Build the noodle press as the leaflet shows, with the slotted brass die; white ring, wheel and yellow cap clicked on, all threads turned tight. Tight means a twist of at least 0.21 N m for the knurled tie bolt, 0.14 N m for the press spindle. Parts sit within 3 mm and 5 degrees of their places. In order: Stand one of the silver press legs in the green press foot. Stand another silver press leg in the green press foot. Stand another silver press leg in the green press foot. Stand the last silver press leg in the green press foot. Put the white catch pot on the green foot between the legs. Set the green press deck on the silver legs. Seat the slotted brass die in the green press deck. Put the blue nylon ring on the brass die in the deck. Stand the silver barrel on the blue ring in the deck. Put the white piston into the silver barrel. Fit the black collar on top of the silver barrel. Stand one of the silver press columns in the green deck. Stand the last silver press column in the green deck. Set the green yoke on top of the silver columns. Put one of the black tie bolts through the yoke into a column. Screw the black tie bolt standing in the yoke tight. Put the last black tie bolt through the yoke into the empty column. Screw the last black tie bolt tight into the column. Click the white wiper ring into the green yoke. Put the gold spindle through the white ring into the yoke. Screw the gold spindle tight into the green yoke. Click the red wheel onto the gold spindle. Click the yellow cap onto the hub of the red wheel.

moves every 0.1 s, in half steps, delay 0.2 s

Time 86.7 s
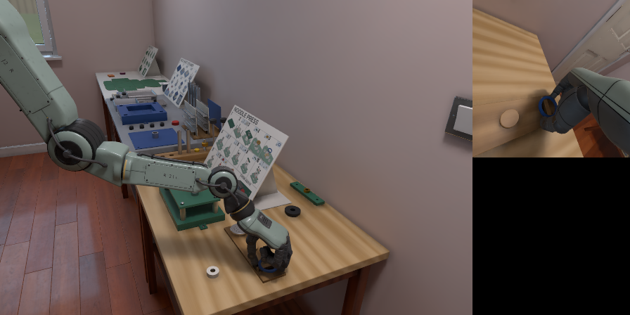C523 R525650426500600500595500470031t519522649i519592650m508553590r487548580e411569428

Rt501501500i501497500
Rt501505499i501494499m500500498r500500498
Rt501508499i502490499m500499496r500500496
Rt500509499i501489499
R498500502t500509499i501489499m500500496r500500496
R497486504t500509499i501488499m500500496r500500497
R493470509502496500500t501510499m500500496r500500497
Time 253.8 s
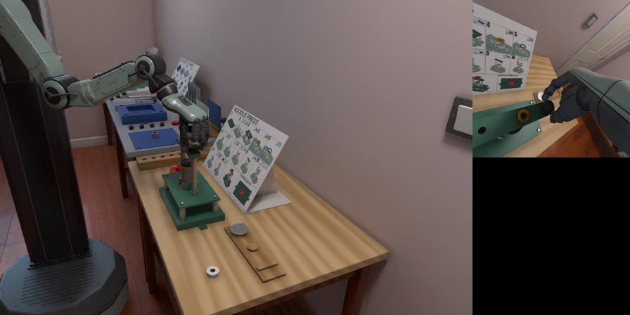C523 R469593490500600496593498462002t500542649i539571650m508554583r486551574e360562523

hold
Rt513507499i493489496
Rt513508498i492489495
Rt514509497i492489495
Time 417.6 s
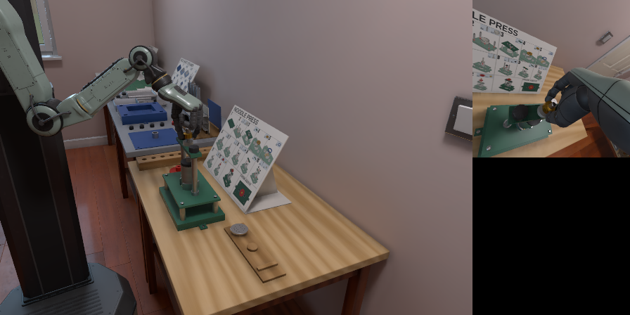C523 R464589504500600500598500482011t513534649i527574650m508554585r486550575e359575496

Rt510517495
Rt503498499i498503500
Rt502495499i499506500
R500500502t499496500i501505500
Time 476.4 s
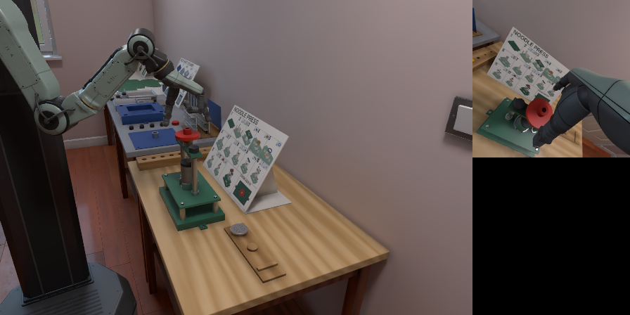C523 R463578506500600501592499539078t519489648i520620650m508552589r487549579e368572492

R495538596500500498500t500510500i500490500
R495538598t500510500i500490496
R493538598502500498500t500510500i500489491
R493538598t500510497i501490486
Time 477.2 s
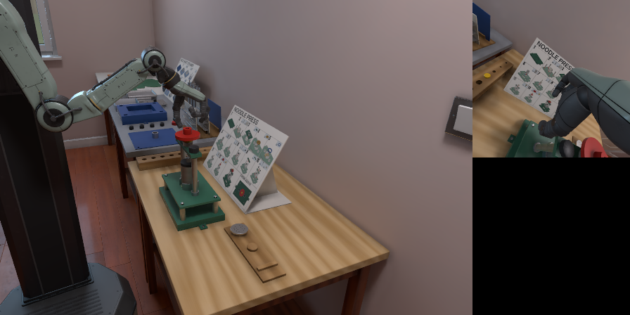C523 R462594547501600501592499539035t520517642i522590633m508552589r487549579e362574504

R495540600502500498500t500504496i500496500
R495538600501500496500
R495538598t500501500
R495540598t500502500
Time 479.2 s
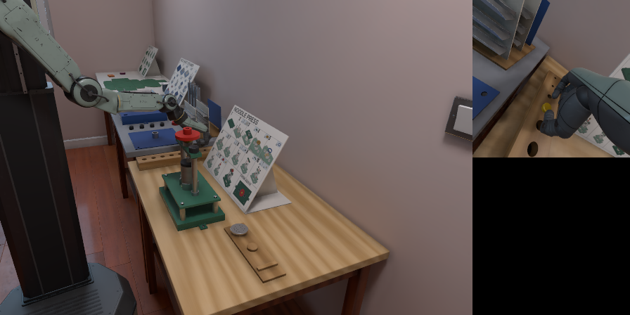C523 R459643606504600502592495539019t522530628i523583630m508552590r487549580e372563531

R500524498
R498522498
R500512500
hold
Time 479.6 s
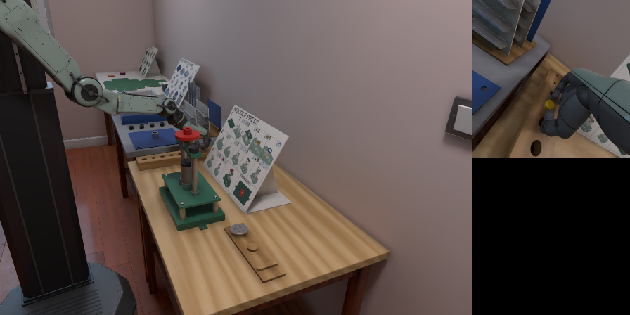C523 R459648606505600502592494539019t522530628i523583630m508552590r487549580e373562532

R500502500
Rt500499501
Rt500501501i500498500
Rt500504501i500495500
hold
Rt500504500i500495500
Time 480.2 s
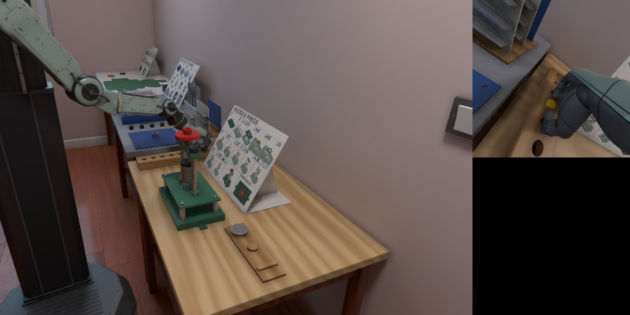C523 R459648606505600502592494539018t522530628i523581630m508552590r487549580e373562532

Ri500495500
Rt500502500i500495500
Rt500502500i500495500
Rt501500500i500499499m500500499r500500499
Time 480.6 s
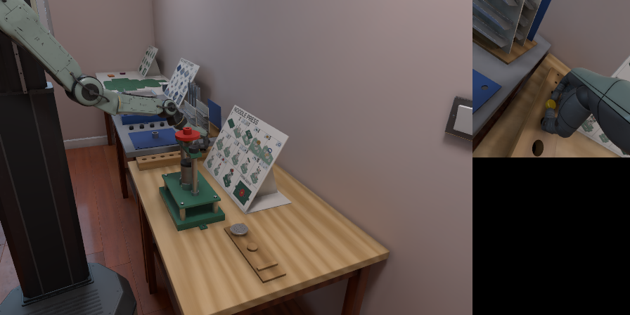C523 R459648606505600502592494539010t522534628i524575631m508552590r487549580e373562532

Rt501502499i501497498m500500497r500500497
Rt501504498i501496497m500499496r500500496
R500498500m500500496r500500496
R500480500t500504499i501494498m500500496r500500497
R500458500t500502500i501495499m500500496r500500497
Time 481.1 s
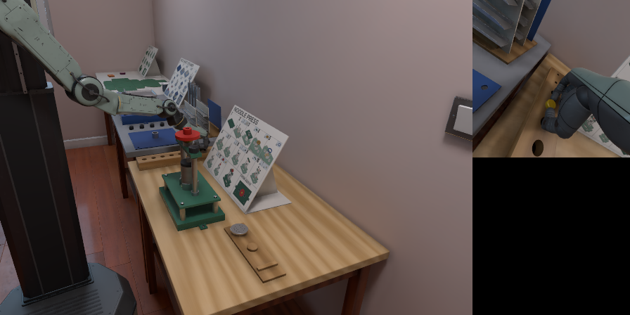C523 R459648606505600502592494539008t523536628i524574630m508552586r487549577e373562532

R499436494t499500500i500497500m500500496r500500497
R500420488t499502499i500496499m500500496r500501497
R501410476t500503499r500501497
R503412461t500504498i501495497m500501497r500501497
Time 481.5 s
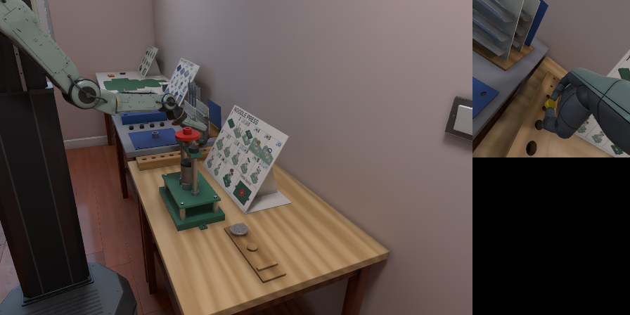C523 R459637605506600503592494539009t522535629i524574631m508552581r487549573e369565528

R504420441i501494497r500501497
R506430423t500505498m500501498r500501498
R504446409t501504498m500501498r500501498
R505460400r500501499
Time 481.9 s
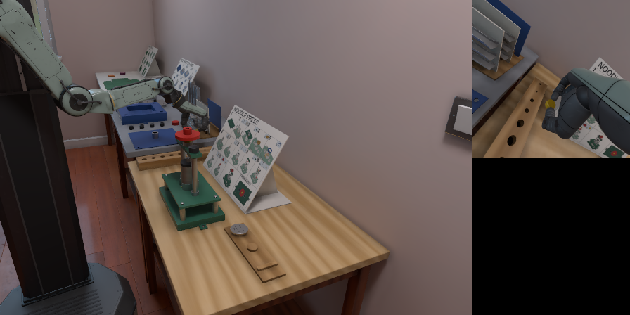C523 R460619595506600503592493539008t522536628i524574630m508553578r486550569e365570519

R506466396
R506468396
R506468396
R506466396
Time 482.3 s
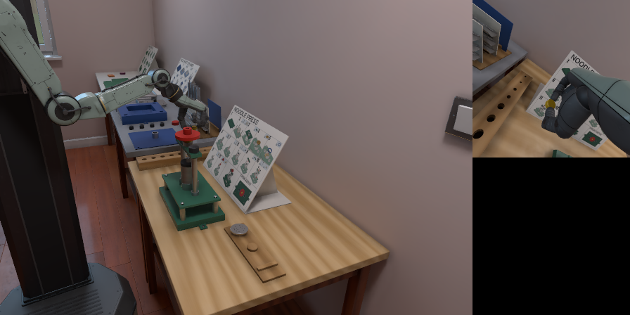C523 R460609573506600503592493539009t523536628i524574630m508554576r486552567e360574509

R507462398
R505458400
R507454402
R507454402
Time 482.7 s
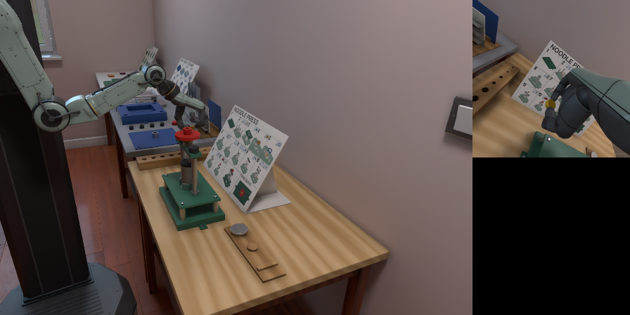C523 R461601551506600503592493539009t523536628i524574630m508554576r486552567e357575502

R505450402
R505448404
R505446404
R505448404
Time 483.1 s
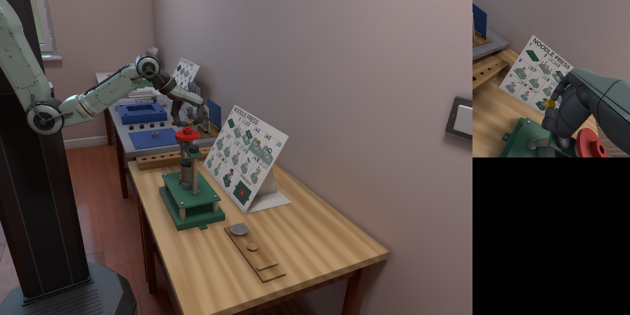C523 R462590530506600503592493539009t523536628i524574630m508554576r486552567e358575497

R506452410
R507460418
R506482439
R503504463
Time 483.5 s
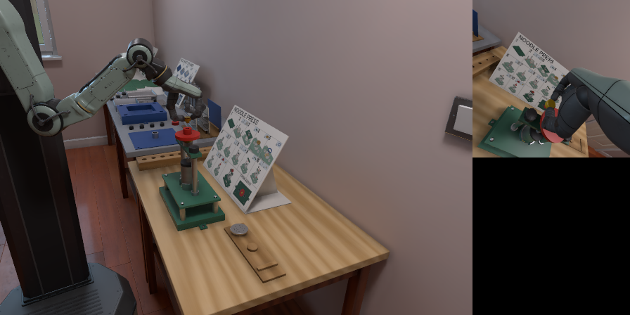C523 R463579510506600503592493539009t523536628i524574630m508554576r486552567e364574492

R500514484t500504498i501495498
R499512496t499502499i500496499
R500508500t499501499i500497499m500499502r500500501
Rm500499503r500499503
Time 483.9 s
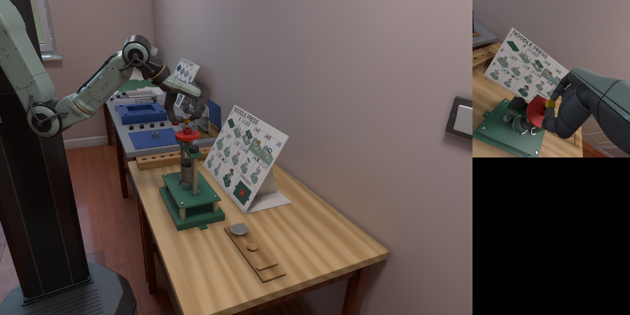C523 R463580503505600503592494539009t523536628i524574630m508554576r486552567e364574490

Rm500499503
Rm500500502r500499502
hold
hold
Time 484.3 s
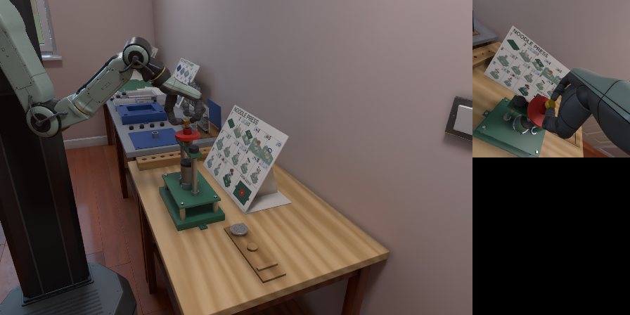C523 R463581503505600502592494539009t522536628i524574631m508553579r487550570e363574490

R502500500
R504504499
R504508499500500502500
R502510500
R500510500
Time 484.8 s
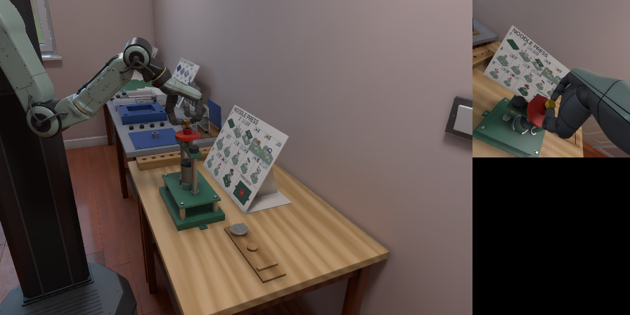C523 R464582503505600502592495539009t522536628i524574631m508553580r487550571e364574490

R498512500
R498512500
R500510500
R500504500
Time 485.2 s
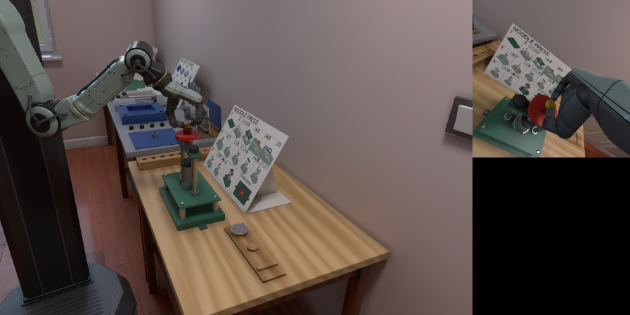C523 R464584503504600502592495539009t522536628i524574631m508553580r487550571e363574490

Rm500500501r500500501
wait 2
R500502500t500502499
R500506500t500504498i501494497m500500499r500500499
R500508500t500505498i501493497m500500497r500501498
R500510500t501506498i502492497r500501497
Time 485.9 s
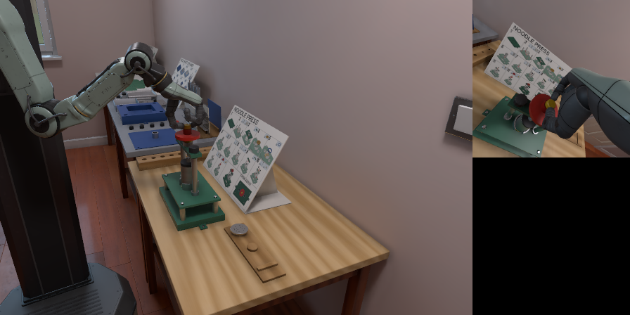C523 R464585503505600502592495539009t522536628i524574631m508553580r487550572e362574490

R500512500t501507497i502491496m500501497
R500514500t501509497i502490496
R500516502t501510496i502489495r500500499
Rt501511496i502487495
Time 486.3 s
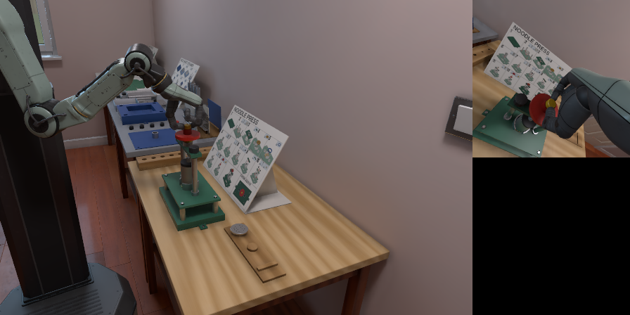C523 R464585503505600503592494539008t522537627i524574630m508554577r486551569e362574490

hold
R500514502
R500508502m500500499
R500502500
R500498500
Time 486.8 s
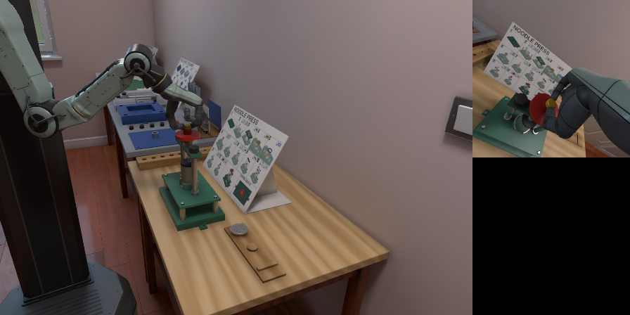C523 R464585503505600503592494538008t522537627i525574630m508554576r486551568e362574490

R500494502
Rt501510496i501489495r500501499
Rt501508496i501491495
R500496500t502510496i502490495
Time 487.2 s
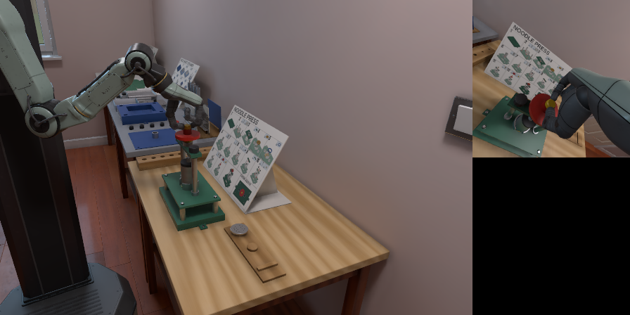C523 R464585503504600502592495539008t522537628i525573631m508554575r486551568e362574490

R500496500t502511495i502488494
Rt501509496i501491496
Rt500503499i500497499
Rt500499500i500501500
R500496500
R500492500t500499499
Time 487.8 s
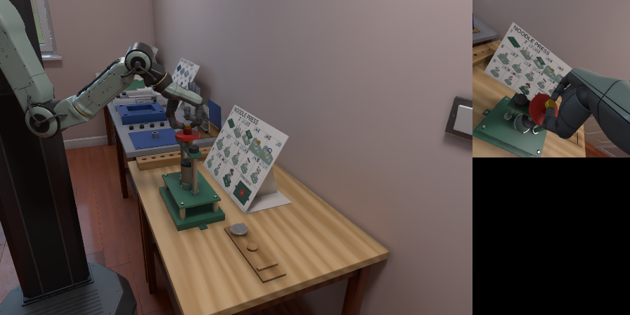C523 R464584503504600502592495539009t522536629i524574631m508554575r486552567e362574490

R498480500t500499499i500501499
R494464501t500497500i500504500m500500501r500499501
R478444499t500494501i499508500m500499506r500498506
R459430495t500491501i499510500m500498509
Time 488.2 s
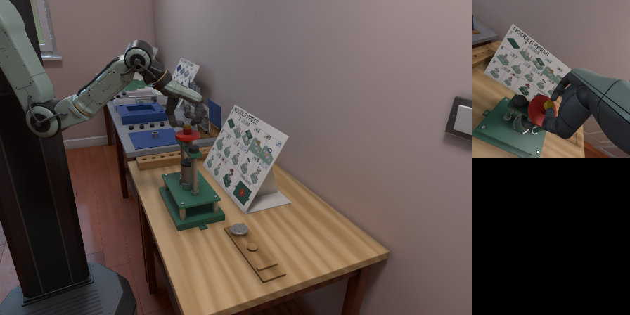C523 R463581503505600502592495539011t522534628i524575630m508554575r486552567e364574490

R445424493t499490502i498511500m500498509r500499506
R439424494t498490507i498510504m500500507r500499506
R445440495t498489513i498507509m500500505r500499506
R457462496t498490515i498510514r500499504
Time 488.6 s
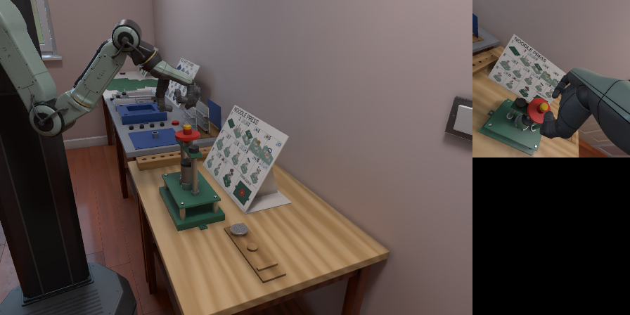C523 R454565502506600502592494539027t521524630i522588631m508552585r487550574e367573490

R475494497t500492511i499510514
R492520499t501490506
R498520498t502491503i500508504r500500501
Rt502495501
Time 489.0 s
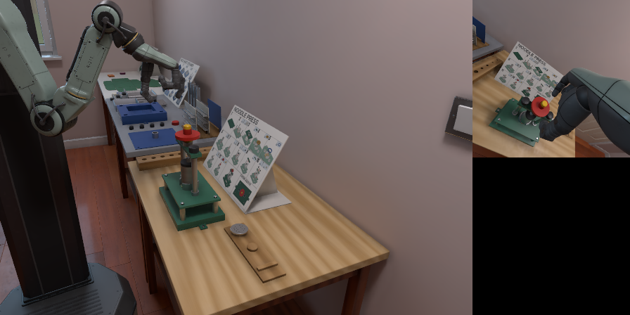C523 R446560502505600502592494539047t520511647i520602648m508552589r487549579e365573489

R500502500i500504500
Rt498500500
hold
Rt498500500
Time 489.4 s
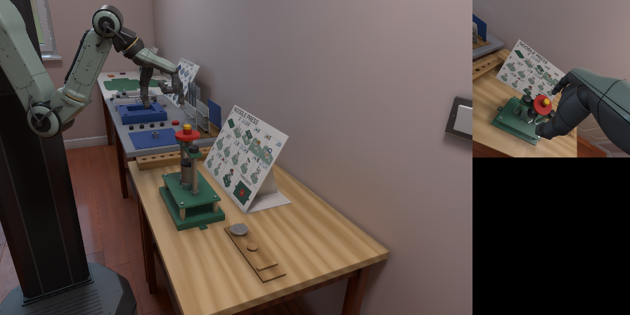C523 R446562502505600502592495539057t522504649i519608650m508552589r487549580e365574489

hold
hold
hold
hold
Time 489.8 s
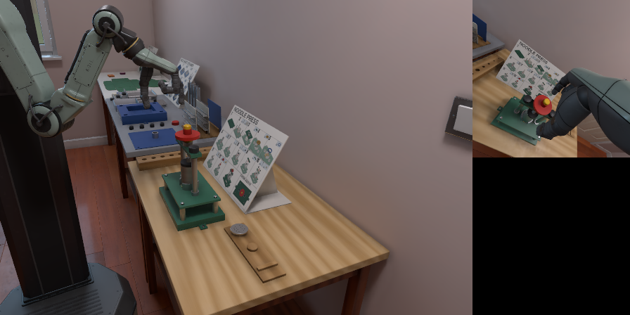C523 R446562502505600502592495539057t520504649i520608650m508552589r487549580e365574489

hold
hold
hold
hold
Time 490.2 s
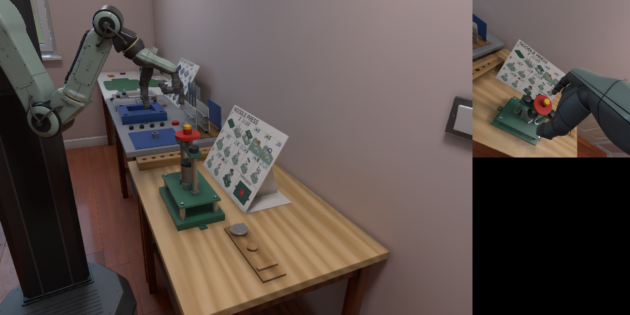C523 R446562502505600502592495539057t520504649i520608650m508552589r487549580e365574489

done
